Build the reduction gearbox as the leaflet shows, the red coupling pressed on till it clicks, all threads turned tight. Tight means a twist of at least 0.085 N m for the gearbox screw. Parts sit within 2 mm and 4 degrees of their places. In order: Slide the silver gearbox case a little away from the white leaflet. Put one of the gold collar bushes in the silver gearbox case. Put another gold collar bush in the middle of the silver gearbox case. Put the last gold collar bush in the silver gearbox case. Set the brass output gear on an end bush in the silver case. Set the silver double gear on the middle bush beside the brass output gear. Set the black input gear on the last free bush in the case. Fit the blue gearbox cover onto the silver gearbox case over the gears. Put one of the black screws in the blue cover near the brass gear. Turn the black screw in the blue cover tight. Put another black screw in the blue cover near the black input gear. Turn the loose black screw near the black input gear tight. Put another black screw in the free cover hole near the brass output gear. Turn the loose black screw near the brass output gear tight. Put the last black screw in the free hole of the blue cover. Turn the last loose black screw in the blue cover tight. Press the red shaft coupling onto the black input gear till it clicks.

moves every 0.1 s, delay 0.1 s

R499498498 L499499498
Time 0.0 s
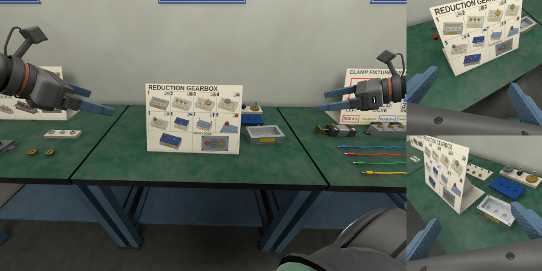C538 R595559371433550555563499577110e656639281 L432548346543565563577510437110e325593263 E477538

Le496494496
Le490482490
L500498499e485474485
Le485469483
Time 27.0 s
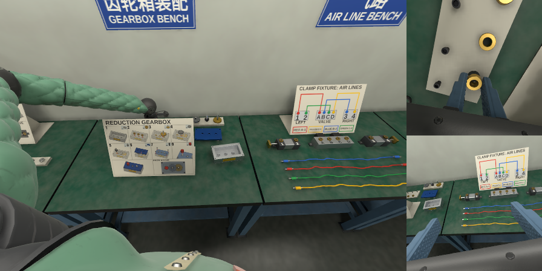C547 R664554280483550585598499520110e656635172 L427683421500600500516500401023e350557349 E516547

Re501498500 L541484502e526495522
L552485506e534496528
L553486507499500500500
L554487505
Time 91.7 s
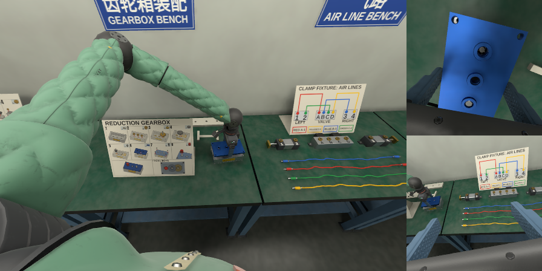C547 R663555280483550585598499520110e655635171 L532676388499600500484500599094e427550384 E516547

L499498500
hold
hold
hold
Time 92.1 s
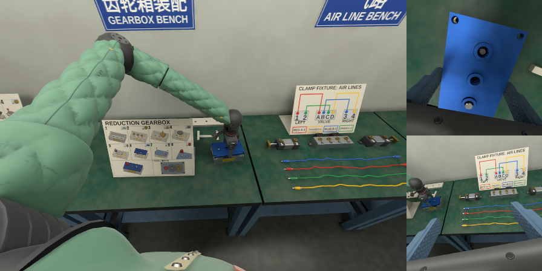C547 R663555280483550585598499520110e655635171 L532676388499600500484500599094e427550384 E516547

L499500499
L499502499
L499504500
L499504500
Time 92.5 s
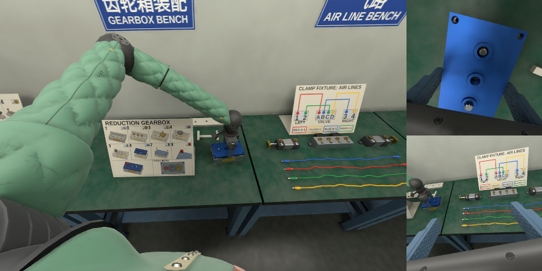C547 R663555280483550585598499520110e655635171 L532678388499600500484500599094e428551384 E516547

L499504500
L499503499
L498501499
hold
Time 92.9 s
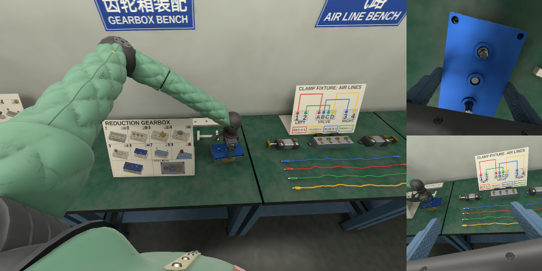C547 R663555280483550585598499520110e655635171 L532680388499600500484500599094e428552384 E516547

hold
L499498500
hold
hold
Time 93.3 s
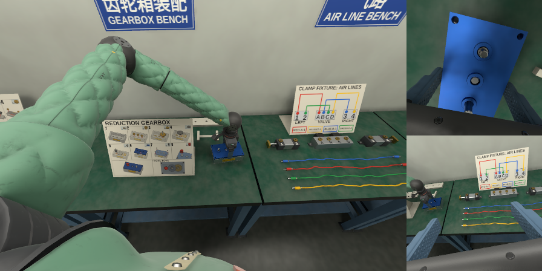C547 R663555280483550585598499520110e655635171 L531680388499600500484500599094e428552384 E516547

hold
L499499499501500500512
hold
hold
hold
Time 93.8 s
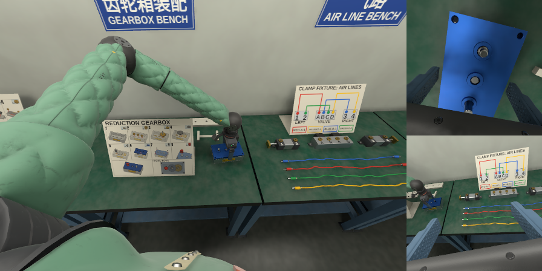C547 R663555280483550585598499520110e655635172 L532680388499600501484499599106e428552384 E516547

L499495499
L499487499
L502475500500499500500
L505463501500497500500
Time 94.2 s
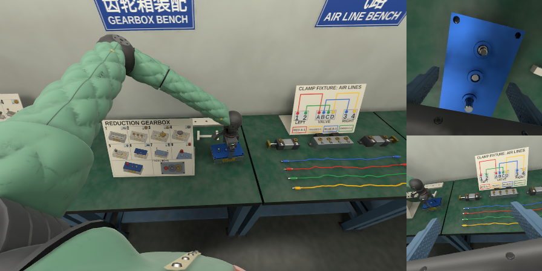C547 R663555280483550585598499520110e655635171 L532676388499600501484499599106e427549384 E516547

L506453503500491499500e499476499
L502447504500485499500e496473498
L496444507500478500500e489470496
L490443510500470500500e485472495
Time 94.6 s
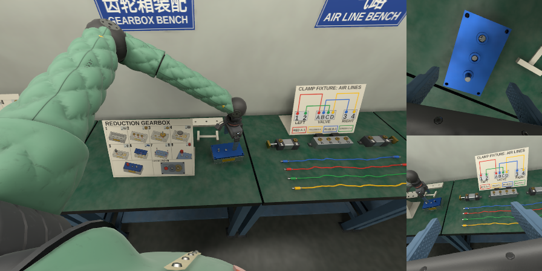C547 R663555280483550585598499520110e654635171 L533658389500600501469499595106e425541383 E516547

L482447512500465500500e478473493
L475451514500464500500e476476492
L468457515499464500500e470479490
L463459517499463499500e467480488
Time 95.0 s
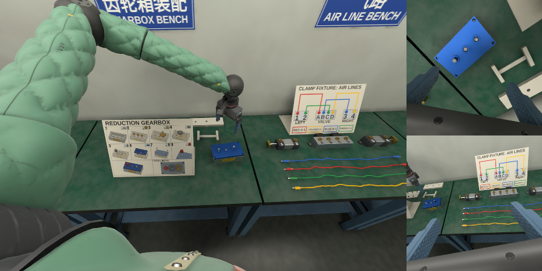C547 R663555280483550585598499520110e655635172 L526637395500600501427499568106e414528380 E516547

L458464518500462500500e463481486
L454470518500463500500e463486485
L451476518500463500500e462490484
L448481519500462500500e461493483
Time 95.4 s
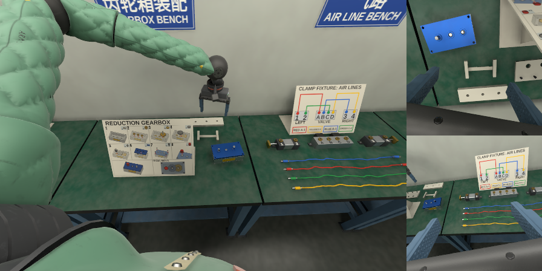C547 R663555280483550585598499520110e655635172 L506622403500600501401500514106e393518371 E516547

L446487518500462500500e463497483
L446492517500463500500e465500483
L445498516500463500500e463514484
L445501517500463500500e462522484
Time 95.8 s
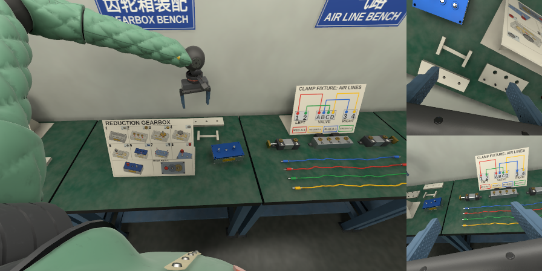C547 R663555280483550585598499520110e655635172 L484618411500600501408501460106e375519363 E516547

L445507516500463500500
L445510516500462500500
L447514515500463500500e471521484
L448517514500463500500e473527485
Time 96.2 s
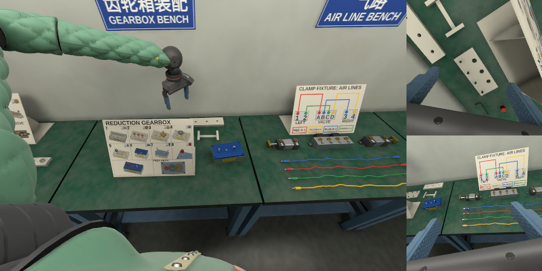C547 R664555280483550585598499520110e655635172 L462623418501600500442501418106e360527354 E516547

L449520514500463500500
L449522515500463500500
L452525514501463500500
L453529514500463500500
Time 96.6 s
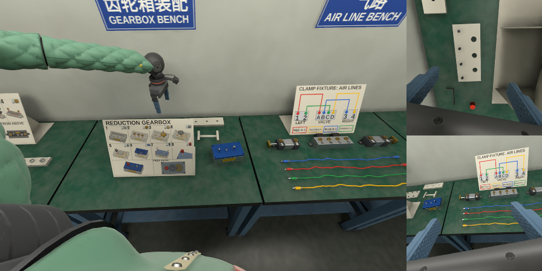C547 R664555280483550585598499520110e656635172 L442632424500600500492500400106e350535347 E516547

L455532513500462500500e488524492
L458535513500463500500
L463539512501465500500
L468544512501466500500
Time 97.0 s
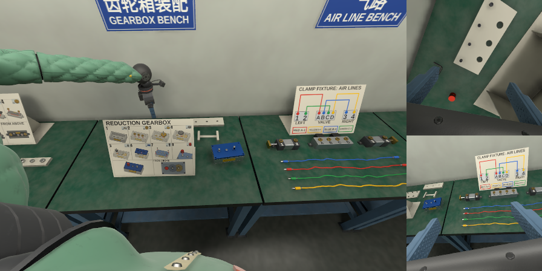C547 R664555280483550585598499520110e656635172 L424648430501600500545500411106e345544343 E516547

L478547510501472500500
L486551508500478500500e515517515
L494547506500486500500
L499540504501492500500
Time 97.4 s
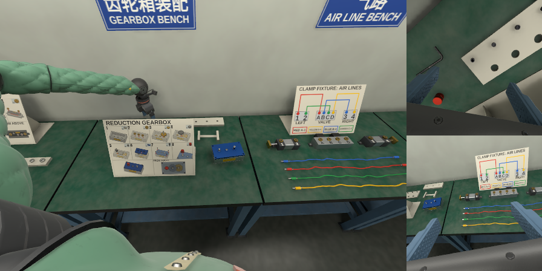C547 R664554280483550585598499520110e656635172 L418666434501600500570499429106e347549346 E516547

L502526501501497500500
L501511499
hold
L500498499
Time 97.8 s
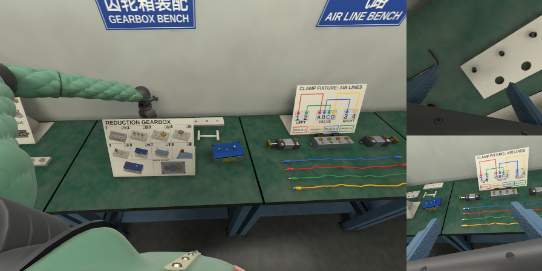C547 R664554280483550585598499520110e656635171 L418675434501600500574500432106e351553349 E516547

hold
hold
hold
L500499500
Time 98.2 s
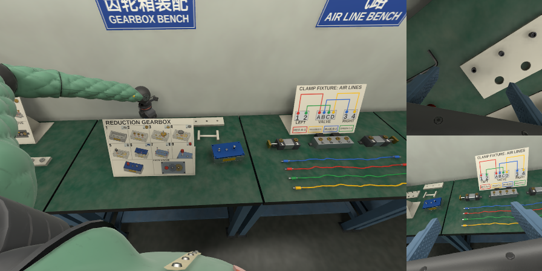C547 R664554280483550585598499520110e656635172 L418675435501600501573500432106e351554349 E516547

hold
hold
hold
Re497496499 L500505498500500500460e509500507
L499512498500499500460
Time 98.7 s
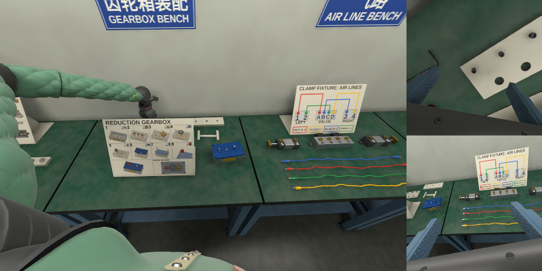C547 R664554280483550585598499520110e656635172 L418675435501600501573500432106e351554349 E516547

L499516498500499500460
L498518498500500501460
L499513499500500500460
L499511499500500500500
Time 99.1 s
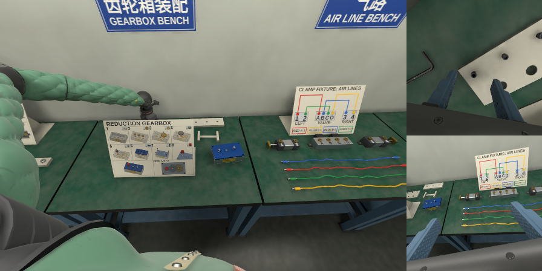C547 R664556280483550585598499520110e655636171 L418684434500600500574500432033e354558352 E516547

L500508499
L500508499
L500505499
hold
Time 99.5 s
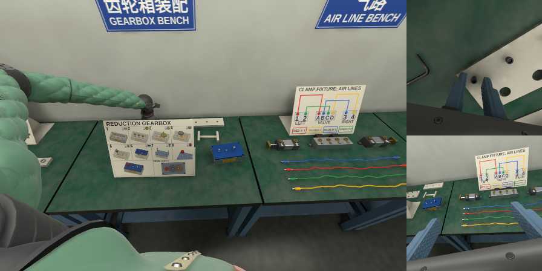C547 R664556280483550585598499520110e655636171 L418688434500600500574500433024e355559353 E516547

hold
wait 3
L499498498
hold
L499498499
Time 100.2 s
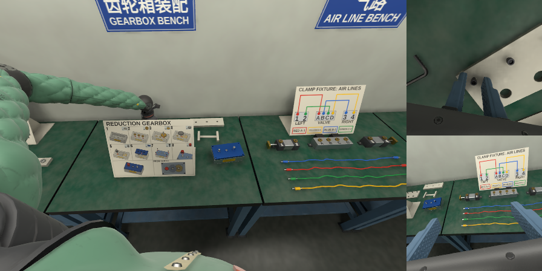C547 R664556280483550585598499520110e655636171 L418688434500600500574500433024e355559352 E516547

hold
hold
L500499499500500500476
hold
hold
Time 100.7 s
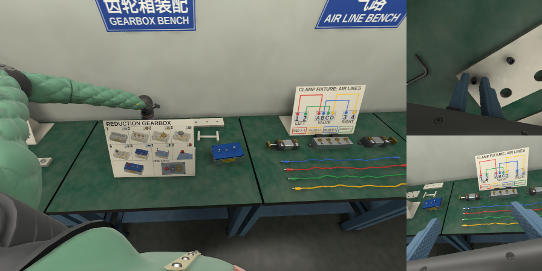C547 R664556280483550585598499520110e655636171 L418688434500600500574500433009e355559352 E516547

hold
L499497499
L499491499
L500484499
L500479499
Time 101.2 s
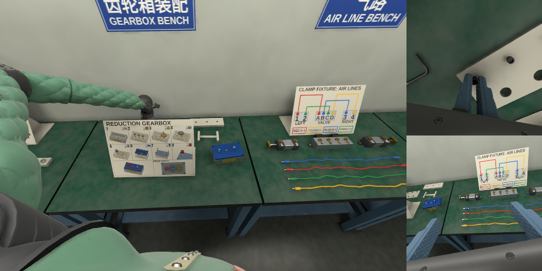C547 R664556280483550585598499520110e655636171 L418686434500600500574500433009e354558351 E516547

L503477498
L514475495e503490503
L528474492e509488508
L542476489e516490514
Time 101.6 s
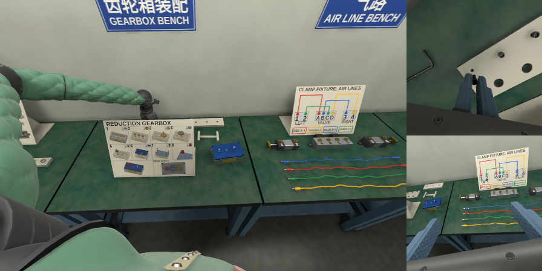C547 R664556280483550585598499520110e655636171 L420679433500600500574500433009e352555350 E516547

L550481486e519492517
L554485485
L554487486
L555489485500499500500
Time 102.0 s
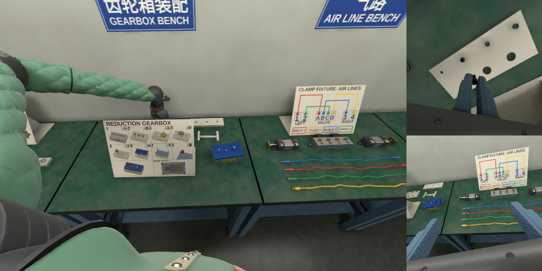C547 R664556280483550585598499520110e655636171 L442670428500600500574500433009e360551357 E516547

L554492484500496500500e532497522
L554492484500486499500e535498523
L554493485500476499500e536498522
L553494486500468499500
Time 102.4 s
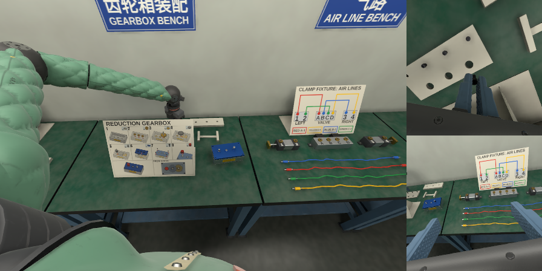C547 R664556280483550585598499520110e655636171 L462667423500600500579501439009e369549363 E516547

L551496486500464500500
L549495487500462500500
L548497486500462500500
L549497486500461499500e541505518
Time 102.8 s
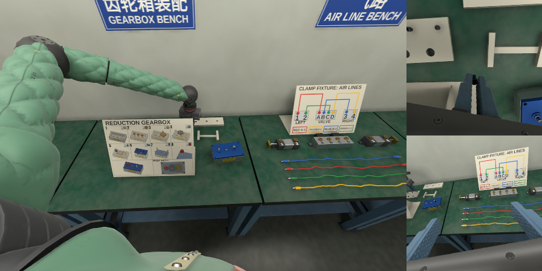C547 R664555280483550585598499520110e655635171 L484664417500600500599500484009e382548371 E516547

L550498486500461499500e543502517
L550498486500461500500
L549499486500462500500
L549498486500462500500
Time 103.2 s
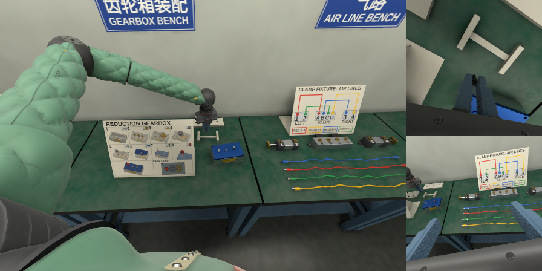C547 R663556280483550585598499520110e654636171 L505665412500600500592500540009e399550378 E516547

L549500486500461499500
L549502486500461499500e547509510
L550502486500461500500
L550503486500464500500
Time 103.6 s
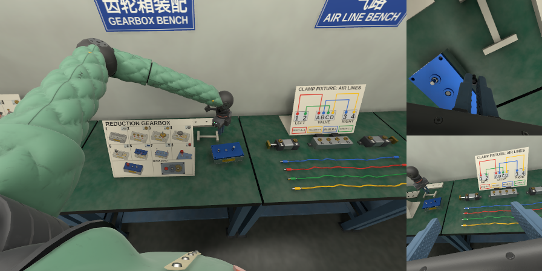C547 R663556280483550585598499520110e654636171 L528666406500600500552500586009e420554383 E516547

L547505487501470500500
L539505489501481499500
L527504492500491499500
L513503495
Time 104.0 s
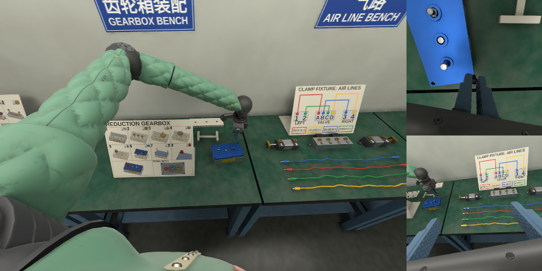C547 R663556280483550585598499520110e653636171 L545668401500600500519500598009e432557384 E516547

hold
hold
hold
L499505499
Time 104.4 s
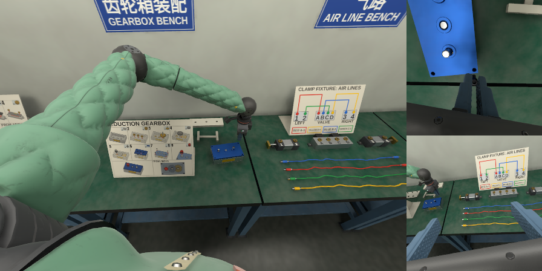C547 R663556280483550585598499520110e654636171 L549669400500600500517500599009e435559384 E516547

L499511499501501501500
L499513499e513507500
L499510500500501500500
L498508500
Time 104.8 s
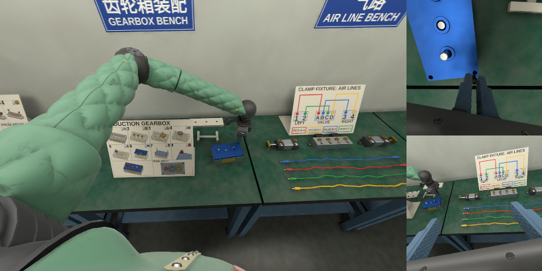C547 R663556280483550585598499520110e654636171 L549673400499600500518500598009e437560384 E516547

L497508499
L498506499
L499506499
hold
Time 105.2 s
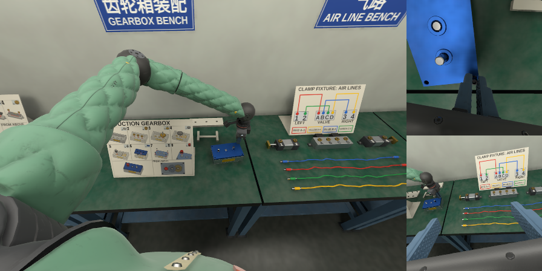C547 R663556280483550585598499520110e654636171 L548677400500600500518500598009e438563384 E516547

hold
L499500500
hold
L499500500500504500500
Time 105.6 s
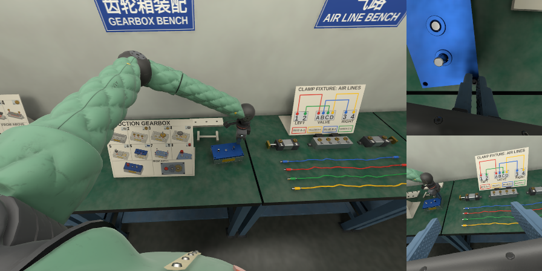C547 R663556280483550585598499520110e654636171 L548678401500600500518500598009e438563384 E516547

L499500500500522500500
L499500500500543500500
L499500500500554499500e506501500
L499500500500556499500
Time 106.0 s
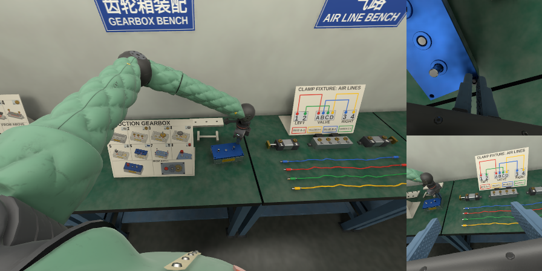C547 R663556280483550585598499520110e654636171 L549678401499600500555500583009e438563384 E516547

L499500500500558500500
L499500500501558500500e507500500
L499500500501558500500
L499500500500558500500
